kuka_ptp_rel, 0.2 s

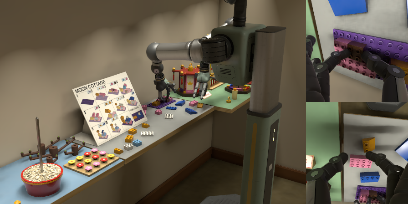R joints 97 52 -116 135 -73 -11 70, 356 -231 856, 1 -1 -100, -17 98 -1, 31, tips 0 -26 145, 23 101 130, 0 24 146, -23 103 129. L joints 83 -1 -106 62 -52 11 65, 573 -140 815, -1 -39 -92, 2 92 -39, 18, tips 0 17 143, 23 -78 145, 0 -19 147, -23 -78 145. Torso joints 723. Base. Camera -749 1889 1603, 54 -78 -32, -82 -57 0

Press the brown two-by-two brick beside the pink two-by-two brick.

R: PTP_REL {A1 -0.02, A2 0.03, A3 0.00, A4 -0.27, A5 0.06, A6 0.13, A7 -0.29}
L: PTP_REL {A1 -0.73, A2 -0.11, A3 -0.17, A4 -0.91, A5 0.69, A6 0.27, A7 -0.71}
L: GRIP(3.7)
